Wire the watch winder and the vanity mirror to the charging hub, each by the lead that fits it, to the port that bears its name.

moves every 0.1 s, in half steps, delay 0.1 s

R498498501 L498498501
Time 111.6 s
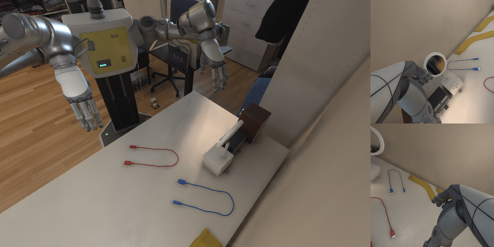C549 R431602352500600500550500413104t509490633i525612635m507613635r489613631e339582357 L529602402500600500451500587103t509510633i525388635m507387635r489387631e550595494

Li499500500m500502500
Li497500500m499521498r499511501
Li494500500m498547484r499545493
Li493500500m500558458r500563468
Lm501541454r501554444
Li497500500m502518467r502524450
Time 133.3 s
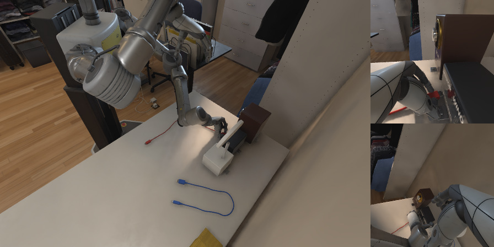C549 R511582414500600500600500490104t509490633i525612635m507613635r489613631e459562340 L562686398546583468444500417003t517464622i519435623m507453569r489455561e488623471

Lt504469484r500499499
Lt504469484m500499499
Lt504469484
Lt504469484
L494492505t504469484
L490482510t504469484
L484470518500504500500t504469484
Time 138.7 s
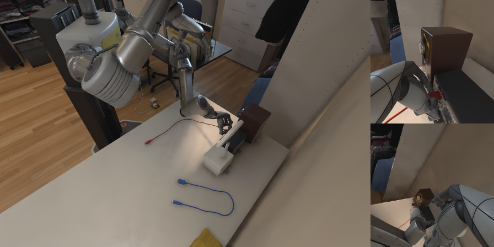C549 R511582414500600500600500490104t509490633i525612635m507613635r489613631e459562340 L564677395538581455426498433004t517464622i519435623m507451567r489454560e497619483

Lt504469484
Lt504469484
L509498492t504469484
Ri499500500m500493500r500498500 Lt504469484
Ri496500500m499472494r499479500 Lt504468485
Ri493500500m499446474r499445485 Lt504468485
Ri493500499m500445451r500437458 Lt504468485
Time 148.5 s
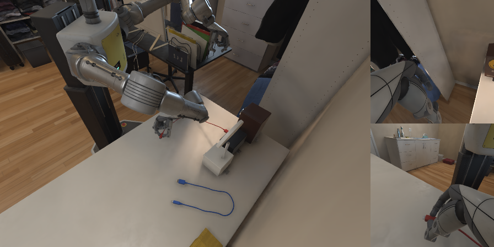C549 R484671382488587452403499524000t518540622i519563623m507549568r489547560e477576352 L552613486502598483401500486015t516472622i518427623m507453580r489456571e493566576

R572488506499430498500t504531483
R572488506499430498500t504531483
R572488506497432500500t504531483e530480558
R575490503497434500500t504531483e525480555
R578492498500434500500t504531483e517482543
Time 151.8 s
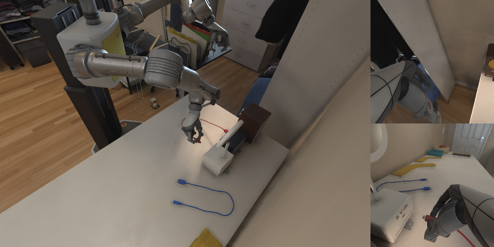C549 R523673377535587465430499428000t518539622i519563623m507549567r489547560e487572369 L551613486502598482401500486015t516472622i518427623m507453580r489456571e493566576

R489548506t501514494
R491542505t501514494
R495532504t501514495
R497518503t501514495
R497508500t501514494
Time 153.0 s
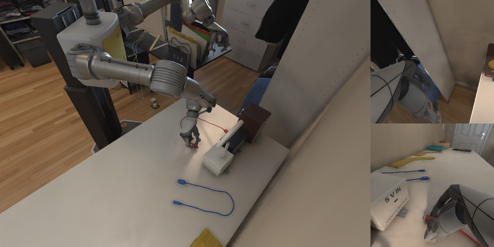C549 R522686379536586465430500428000t518539622i519563624m507549567r489547560e490581371 L551613486502598482401500486015t516472622i518427623m507453580r489456571e493566576

hold
hold
Rt500499500i500500499
Rt500497500i500503500
Rt499493500i499507500m500499504r500499503
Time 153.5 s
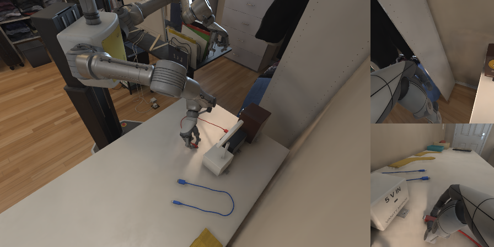C549 R522686379536586465430500428003t517537622i519565624m507549567r489547560e490581371 L551613486502598482401500486015t516472622i518427623m507453580r489456571e493566576

Rm500498507r501497506
Ri499503500m500499509r501497507
Rt500499500m500499507r500498507
Rm500500505r500500505
Rm500500503r500500504
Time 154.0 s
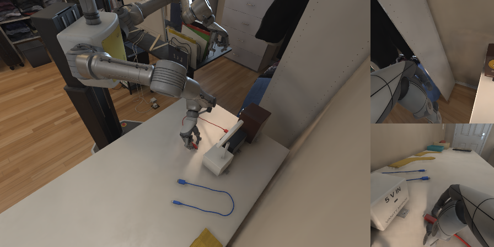C549 R522686379536586465430500428012t516531622i518571624m507547576r489543567e490581371 L551613486502598482401500486015t516472622i518427623m507453580r489456571e493566576

hold
Rm500500501r500500501
R498498501500502500500
R500498500500514500500
R500498500500524500500m500501501
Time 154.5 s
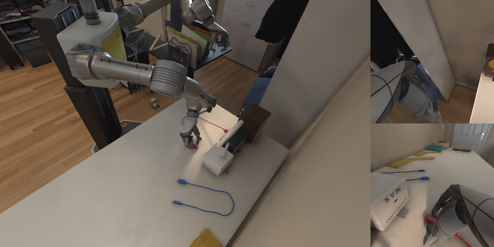C549 R522686379536586465429500429012t516531622i518571624m507546579r489543571e490581371 L551613486502598482401500486015t516472622i518427623m507453580r489456571e493566576

R499498498500526500500
R499500498500522500500
R499500498500514500500
hold
hold
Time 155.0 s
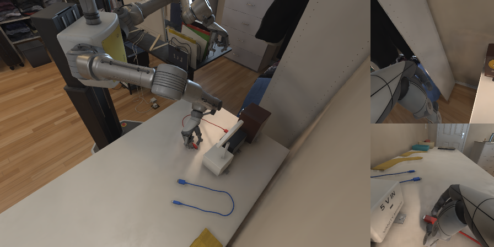C549 R522686378528587458418500443012t516531622i518571624m507547580r489543571e491584372 L551613486502598482401500486015t516472622i518427623m507453580r489456571e493566576

hold
Rt501503500i501496500
Rt501505500i501495500
R498496501i501495500
Rt501505500i500495500
Rt501505500i500495500
Rt501505500i501495500
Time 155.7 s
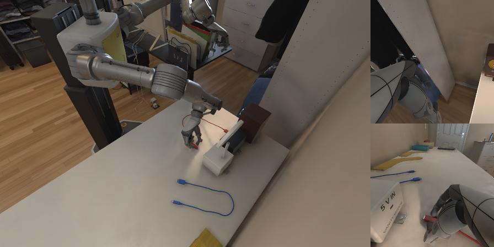C549 R522685379528587459418500443004t517536622i519566624m507547580r489543571e491584372 L551613486502598482401500486015t516472622i518427623m507453580r489456571e493566576

Rt500501500i500499500
Rt501512495i502488493m500500498r500500499
Rt503524489i505477485m500500496r500500497
Rt504532482i507470478
Rt504532482i507471479m500500497r500500497
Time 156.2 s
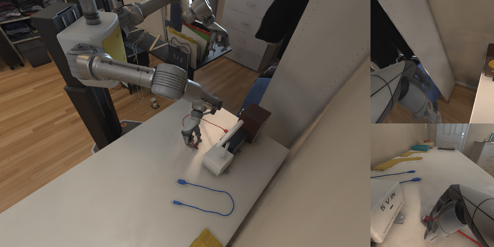C549 R522685379528586459418500443000t518539622i519562623m507547578r489543570e491584372 L551613486502598482401500486015t516472622i518427623m507453580r489456571e493566576

Rt504533482m500500497r500500497
Rt503528486i505474483m500500497r500500497
Rt502523489i504478487m500500497r500500497
Rt502517492i503483491m500500497r500501497
Rt502515493i502485492m500500497r500501497
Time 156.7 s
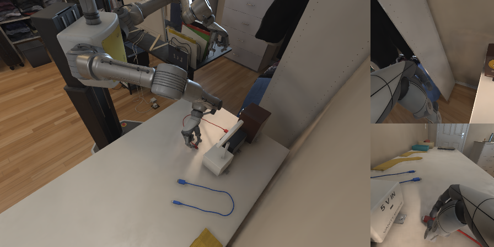C549 R522685379528587459418500443000t518539622i520562623m507547573r489543565e491584372 L551613486502598482401500486015t516472622i518427623m507453580r489456571e493566576

Rt502515493m500500497r500501497
Rt501508497i501492496m500500499r500500499
Rt500501500i501500500m500500502r500499502
Rt500499500
Ri500501500
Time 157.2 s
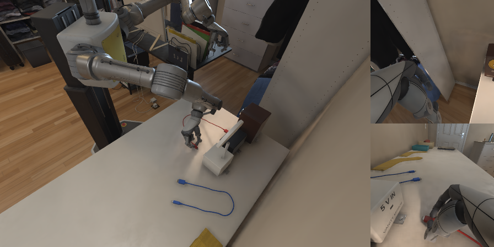C549 R522685379528587459418500443000t518539622i520563624m507547571r489544563e491584372 L551613486502598482401500486015t516472622i518427623m507453580r489456571e493566576

R499500498t500499500i500501500
Rt500499500
Rt499494500i500505500
Rt498491500i498509500m500500504r500500503
Rt499493500i498507500m500499506r500500505
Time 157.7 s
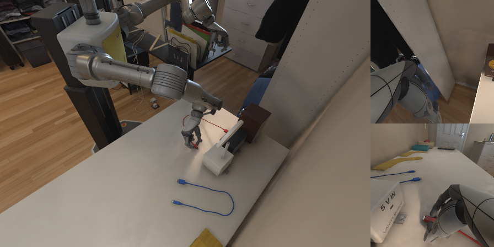C549 R522686378528587459418500443006t517535622i520567624m507548572r489543564e491584372 L551613486502598482401500486015t516472622i518427623m507453580r489456571e493566576

Rt500497500i499503500m500500506r500500506
hold
Ri500499500m500500502
Rr500500501
R497500500
R497502500
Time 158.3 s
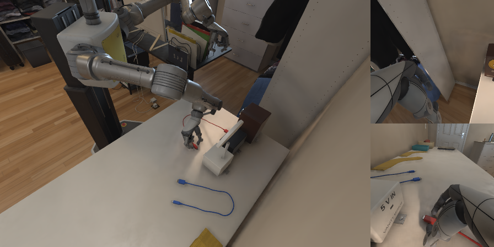C549 R522686378528587459418500443013t516530622i518571624m507547580r489543571e491584372 L551613486502598482401500486015t516472622i518427623m507453580r489456571e493566576

hold
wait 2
Rt501503500i500496500
Rt501505500i500495500
Rt501505500i500495500
Rt501505500i501495500
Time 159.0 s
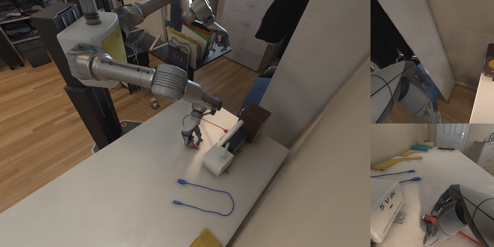C549 R522686378528586459418500443009t517532622i518568624m507547580r489543571e491584372 L551613486502598482401500486015t516472622i518427623m507453580r489456571e493566576

Rt501505500i501495500
Rt501505500i501494500
Rt500501500i500499499
Rt501512495i502487493m500500499r500500499
Rt503524488i505477484m500500497r500500497
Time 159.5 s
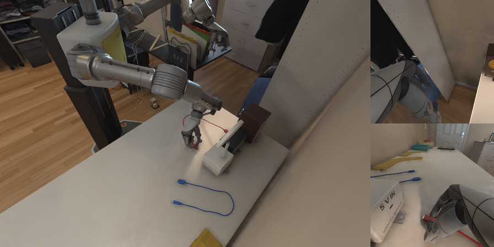C549 R522686378528586459418500443002t517537623i519564625m507547580r489543571e491584372 L551613486502598482401500486015t516472622i518427623m507453580r489456571e493566576

Rt504532482i507470478m500500496
Rt504532483i507472479r500500497
Rt504532483m500500497r500500497
Rt504532483i507471479m500500497r500500497
Rt504532483m500500497r500500497
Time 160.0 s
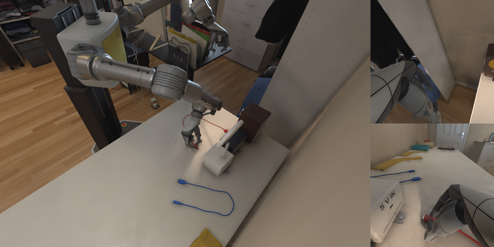C549 R522686378528587459418500443000t518539622i519562623m507547575r489543567e491584372 L551613486502598482401500486015t516472622i518427623m507453580r489456571e493566576

Rt504531483m500500497r500501497
R500492500t504531483m500500497r500501497
R500484500t504531483m500500497r500501497
R499470498502496499500t504531483m500500497r500501498
R500456497502488499500t504531483m500501498
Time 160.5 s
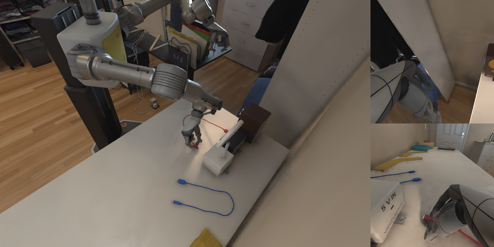C549 R522685378528587459418500443000t518539622i519562623m507547570r489544562e490583371 L551613486502598482401500486015t516472622i518427623m507453580r489456571e493566576

R502448496500480500500t504531483r500502499
R503446495499476498500t504531483m500502499
R503454495500478500500t504531483
R505464493500486500500t504531483
R505478496498494501500t504531483
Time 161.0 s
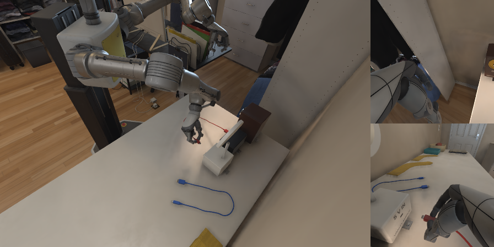C549 R523673378535587465428501430000t518539622i519562623m507549568r489547560e487572368 L551613486502598482401500486015t516472622i518427623m507453580r489456571e493566576

R502490499t504531483
Rt504531483
Rt504531483
Rt504531483
R500502497t504531483
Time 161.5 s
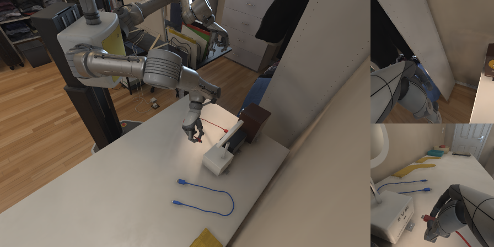C549 R524670377536587465430500429001t518539622i519562623m507549568r489547560e486570368 L551613486502598482401500486015t516472622i518427623m507453580r489456571e493566576

R505508493500498497500t504531483i507471480
R513516487t504532483
R518522480500498497500t504532483e505514503
R521522478t504531483i507471479
R521518478500500497500t504531483
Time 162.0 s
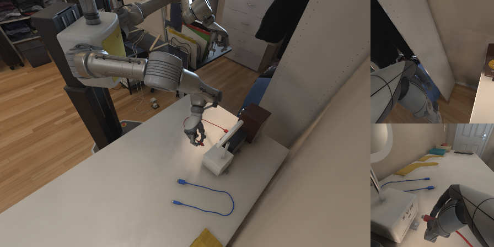C549 R527674374538586466431501428000t518539622i519562623m507549568r489547560e486572368 L551613486502598482401500486015t516472622i518427623m507453580r489456571e493566576

R518514480t504531483
R514508483500498497500t504531482
R510502487t504531482
R506498492t504531482
Rt504531483
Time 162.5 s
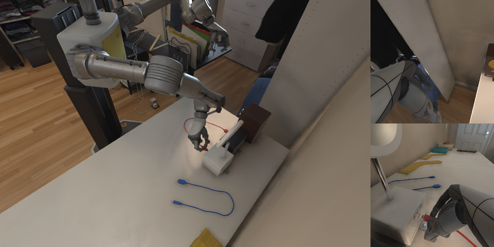C549 R532677369539586466431502427000t518539622i519562623m507549568r489547560e487575367 L551613486502598482401500486015t516472622i518427623m507453580r489456571e493566576

Rt504531483
R497498500t504531482
Rt504531482
Rt504531482
Rt504531482
R500498500t504531482
R502498499t504531482
R500498497t503531482
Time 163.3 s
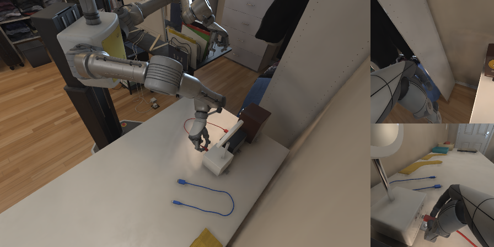C549 R533677369539585466431502427000t518539622i519562623m507549568r489547560e487575367 L551613486502598482401500486015t516472622i518427623m507453580r489456571e493566576

R502498496t503531482
R503498495t503531482
R506498492t503531482
R508498491t503531483
R510500490500500500500t503531483
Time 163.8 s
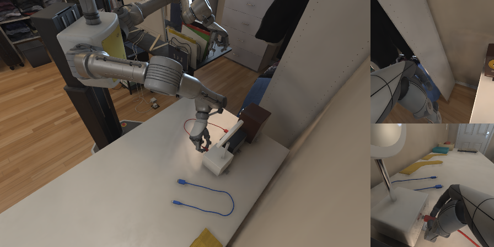C549 R533677368539586466431502427000t518539622i519563623m507549568r489547560e487575367 L551613486503598482401500486015t516472622i518427623m507453580r489456571e493566576

R511502488t503531483
R513502487t503531483
R513502487t503531483
R513502487t504531483
Rt504531483
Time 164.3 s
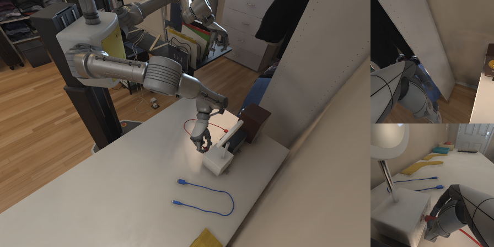C549 R535677367539586466431502428000t518539622i519563623m507549568r489547560e487576367 L551613486503598482401500486015t516472622i518427623m507453580r489456571e493566576

Rt504531483
R505502493t504531484
Rt504531483
R506502492t504531483
R510502490t504531483
Rt504531484
Rt504531484
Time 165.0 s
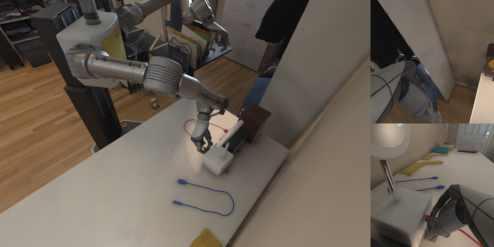C549 R535677367539586466431502428000t518539622i519563623m507549568r489547560e487576367 L551613486503598482401500486015t516472622i518427623m507453580r489456571e493566576

Rt504531484
Rt504531484
Rt504531483
R506500492t501517493i503483491
R502498496500500500500t500500501i500499500
R499496498t500499500i498501500
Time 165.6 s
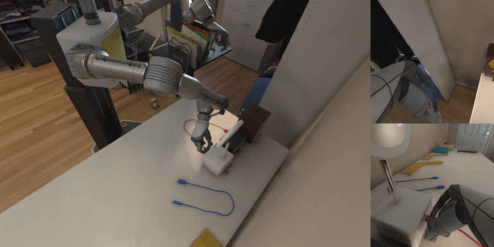C549 R535677367539586466431502428000t518539622i521562623m507549568r489547560e487576367 L551613486503598482401500486015t516472622i518427623m507453580r489456571e493566576

Rt500499500
Rt500499499i498501499
hold
Rt499496500i499505500m500500501
Rt499491500i499509500m500499505r500498505
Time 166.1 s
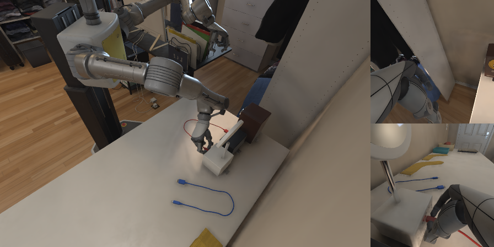C549 R535677366539586466431502428004t517537622i519565623m507549568r489547560e487576366 L552613486502598482401500486015t516472622i518427623m507453580r489456571e493566576

R490488503t499491500i499509500m500499506r500497507
R479470509t499494500m499500506r500497507
R456456513500508500500m499500506r500499506
R427450516500522500500m500499505
R406454515501538502500m500499504
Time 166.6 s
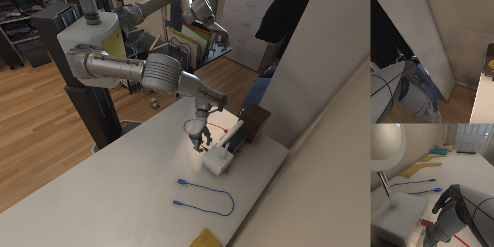C549 R531672368538586465430502429018t516528622i517575623m507548575r489543568e485571365 L551613486502598482401500486015t516472622i518427623m507453580r489456571e493566576

R398464511501550502500m500499503r500500501
R396474506501562502500r500500501e481496474
R399482503501568502500
R405486501501570504500
R407486497501572504500
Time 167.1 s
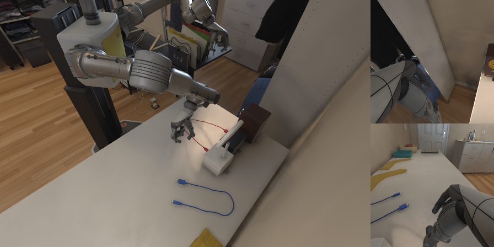C549 R505663370519586453406503467017t516527622i517575623m507547580r489543571e478567357 L551613486502598482401500486015t516472622i518427623m507453580r489456571e493566576

R410484491503574503500
R415482488501576502500
R419480481501576502500e435502437
R423478473501576502500e420496434
R436476460501576502500
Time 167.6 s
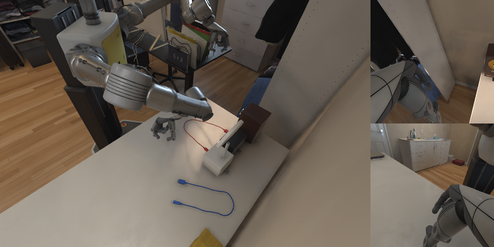C549 R481659368486587452405501531017t516527622i517575623m507547580r489543571e464568342 L551613486502598482401500486015t516472622i518427623m507453580r489456571e493566576

R453476446501576502500
R489488439501574502500
R534508444501572502500e469536471
R566522454501572502500e503546487
R580530462500570500500e522548498
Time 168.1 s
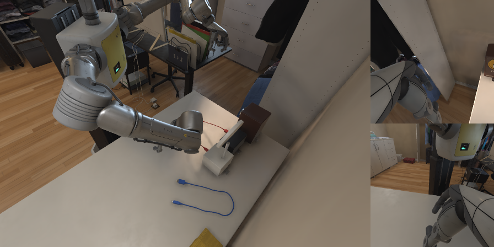C549 R474655356458587473445500583017t516527622i517575623m507547580r489543571e444570328 L551612485503598482401500486015t516472622i518427623m507453580r489456571e493566576

R586536466497568500500
R589540466497566500500
R590544467497560497500
R590548467497552497500
R581546472497538497500
